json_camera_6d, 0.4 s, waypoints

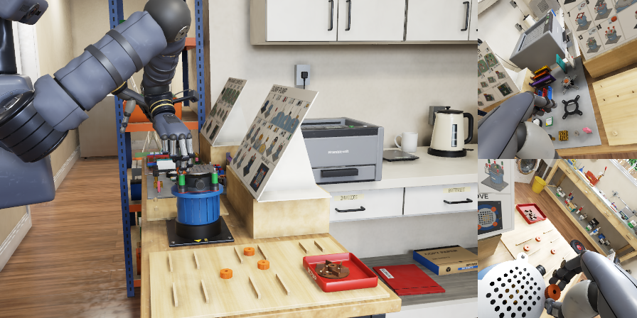R -143 19 1170, 3 99 17, 53 13 -84, 19, tips 16 29 124, 24 64 126, 6 63 126, -10 42 56, -22 42 51. L -318 -99 1526, 1 98 20, -85 12 -52, 96, tips 15 12 123, 21 -106 124, 4 -106 125, -13 -107 122, -28 -104 102. Base. Camera 446, -1 -98 -20
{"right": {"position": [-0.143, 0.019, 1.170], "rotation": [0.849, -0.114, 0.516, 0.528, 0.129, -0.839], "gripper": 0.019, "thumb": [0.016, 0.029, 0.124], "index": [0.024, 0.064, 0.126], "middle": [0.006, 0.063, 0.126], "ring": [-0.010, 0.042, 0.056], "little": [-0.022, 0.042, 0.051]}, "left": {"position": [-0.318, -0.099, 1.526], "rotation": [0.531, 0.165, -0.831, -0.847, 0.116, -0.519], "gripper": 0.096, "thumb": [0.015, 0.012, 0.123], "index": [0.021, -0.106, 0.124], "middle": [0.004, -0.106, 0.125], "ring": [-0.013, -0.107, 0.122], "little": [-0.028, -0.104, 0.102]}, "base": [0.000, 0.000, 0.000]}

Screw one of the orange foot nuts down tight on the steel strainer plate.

{"right": {"position": [-0.142, 0.019, 1.171], "rotation": [0.604, -0.169, 0.779, 0.796, 0.078, -0.600], "gripper": 0.027, "thumb": [0.016, 0.025, 0.124], "index": [0.024, 0.068, 0.126], "middle": [0.006, 0.068, 0.126], "ring": [-0.011, 0.043, 0.056], "little": [-0.021, 0.041, 0.052]}, "left": {"position": [-0.318, -0.099, 1.527], "rotation": [0.531, 0.164, -0.831, -0.847, 0.116, -0.519], "gripper": 0.096, "thumb": [0.015, 0.012, 0.123], "index": [0.021, -0.106, 0.124], "middle": [0.004, -0.106, 0.125], "ring": [-0.013, -0.107, 0.122], "little": [-0.028, -0.104, 0.102]}, "base": [0.000, 0.000, 0.000]}
